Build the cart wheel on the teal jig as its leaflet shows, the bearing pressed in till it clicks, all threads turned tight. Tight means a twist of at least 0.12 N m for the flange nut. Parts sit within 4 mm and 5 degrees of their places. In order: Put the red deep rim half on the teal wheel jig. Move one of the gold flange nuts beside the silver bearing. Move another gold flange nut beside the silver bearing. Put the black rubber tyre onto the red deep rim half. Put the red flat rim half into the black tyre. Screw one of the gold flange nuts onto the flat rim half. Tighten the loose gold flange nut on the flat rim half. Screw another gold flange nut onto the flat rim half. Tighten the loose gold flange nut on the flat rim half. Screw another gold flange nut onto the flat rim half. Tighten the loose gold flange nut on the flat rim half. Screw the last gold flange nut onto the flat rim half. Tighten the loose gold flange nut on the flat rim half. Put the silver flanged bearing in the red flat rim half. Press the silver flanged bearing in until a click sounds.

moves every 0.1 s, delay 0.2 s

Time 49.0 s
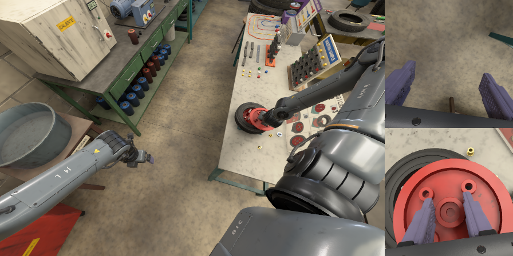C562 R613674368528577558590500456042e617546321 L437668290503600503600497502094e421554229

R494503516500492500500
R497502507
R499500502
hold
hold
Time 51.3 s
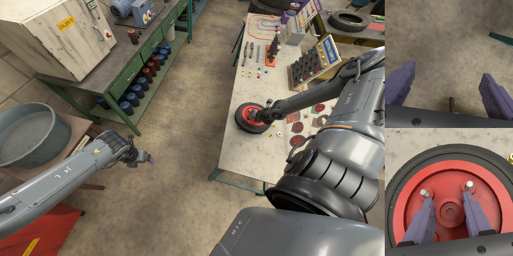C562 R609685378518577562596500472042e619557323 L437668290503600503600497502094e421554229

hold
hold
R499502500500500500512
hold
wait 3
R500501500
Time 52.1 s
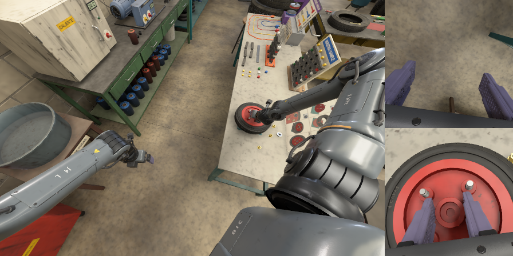C562 R609686378518577562596500472046e619559323 L437668290503600503600497502094e421554229

R500499500
R500495500
R502488500499499500500
R505482499497497499500
R513483496492493497500
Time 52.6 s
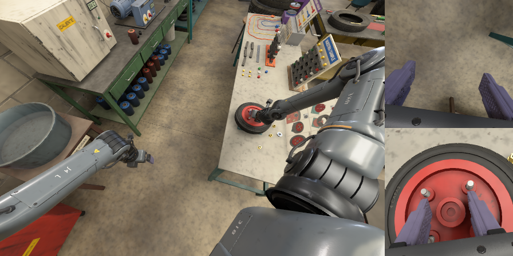C562 R609684378517577561596500473054e619556323 L437668290503600503600497502094e421554229

R524490491486488495500
R533495488481483494500
R538498486478479495500
R540500485477476496500
R542500484477475497500
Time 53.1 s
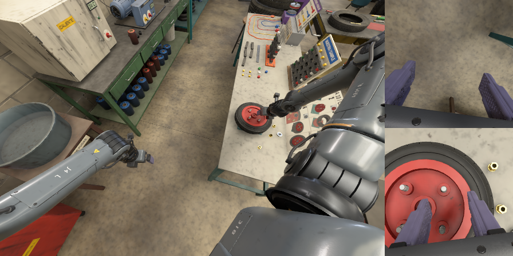C562 R623679373511590541599487501054e614543323 L437668290503600503600497502094e421554229

R540503484479476499500
R535509486482478501500
R528518488485482502500
R521525491488487502500
R514525493492491501500
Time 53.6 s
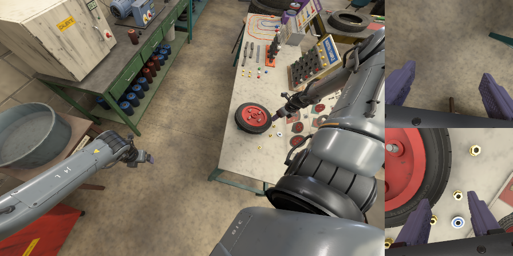C562 R643683365502600509589495546054e614550325 L437668290503600503600497502094e421554229

R509518496496494500500
R505510499498497500500
hold
hold
hold
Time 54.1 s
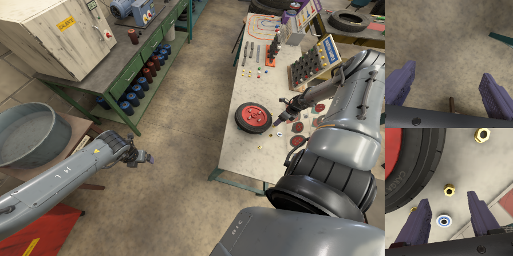C562 R648691363500600500583500555054e617560325 L437668290503600503600497502094e421554229

hold
R500505500500499500476
R500511500
R500519499500499500500
R500524499500498500500
R500522499
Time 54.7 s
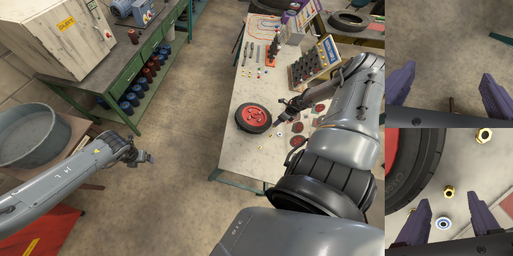C562 R648694363500600500583500556045e619565324 L437668290503600503600497502094e421554229

R500516500
R500510501
R500506501
hold
hold
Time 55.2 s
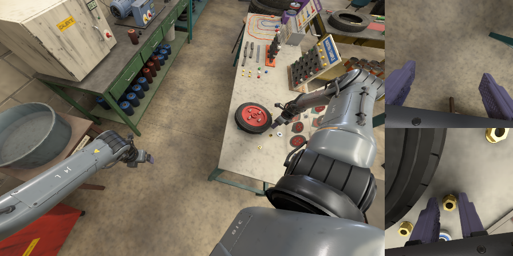C562 R648704363500600500582500557030e622573321 L437668290503600503600497502094e421554229

hold
R500500500500500500470
hold
hold
hold
hold
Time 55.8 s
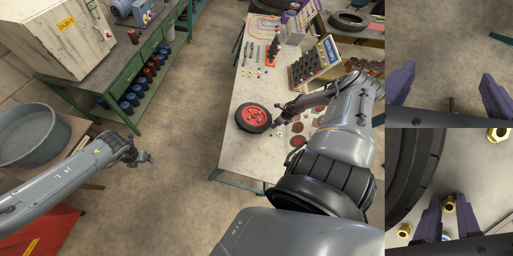C562 R648704363500600500582500557017e622573321 L437668290503600503600497502094e421554229

hold
R500498500
R500495500
R499489500500499500500
R498481500500497500500
R495472501500495500500
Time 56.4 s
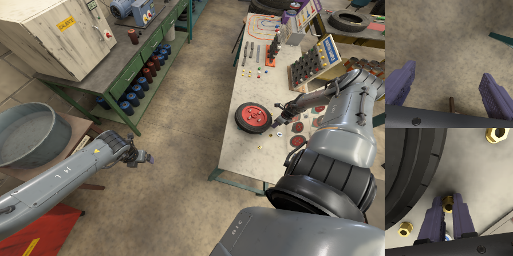C562 R647702363500600500582500558016e621571322 L437668290503600503600497502094e421554229

R492464500500492500500
R488461500500487500500
R484465500500482501500
R477473501499475501500
R469482502499466500500
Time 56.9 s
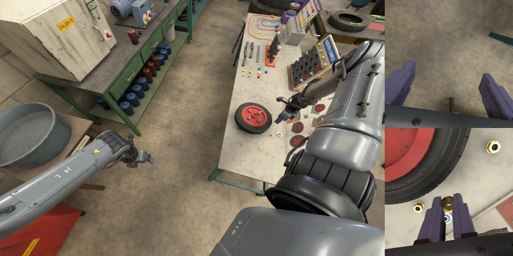C562 R642683363500600501568499574016e612551327 L437668290503600503600497502094e421554229

R463490502500460500500
R460496502500457500500e470488512
R462500502500458500500e470494513
R464504502499462500500
R471505501499470500500
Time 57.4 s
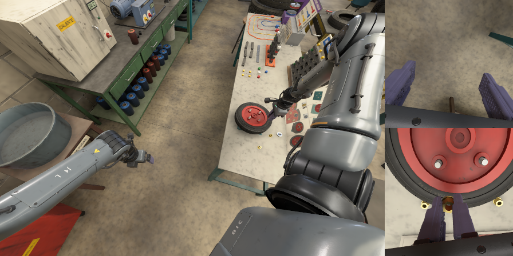C562 R623678364500600501500499600016e597542332 L436668290503600503600497502094e421554229

R482504500500480500500
R491502500500489501500
R497501501500495501500
R499500501500499500500
R500500500
